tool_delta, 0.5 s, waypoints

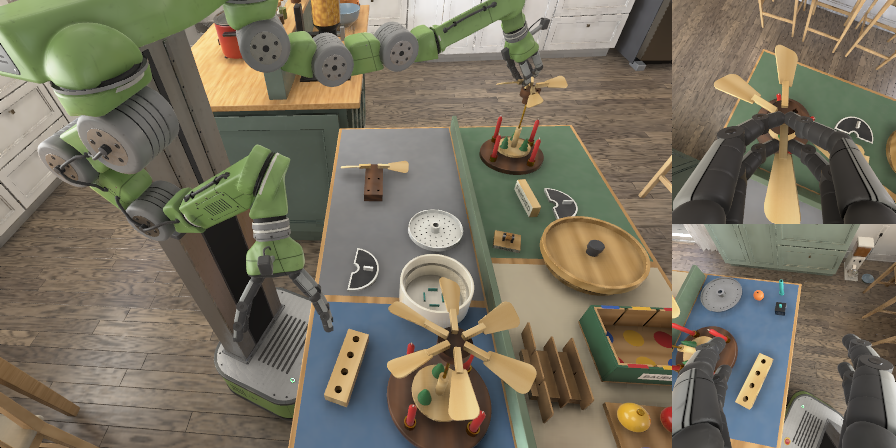R -130 563 320, 5 79 -62, -100 0 -8, 126, tips 18 -74 147, 18 74 147, -18 74 147, -18 -74 147. L 532 541 1101, 48 87 13, 27 0 -96, 0, tips 18 7 146, 18 -6 146, -18 -11 147, -18 11 147. Base. Camera 839, -5 71 70, 100 8 0

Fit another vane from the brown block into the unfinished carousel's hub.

R500500500m500500500 L496499508500500500500t500497499i500503499m500506498r500493497 B500500500
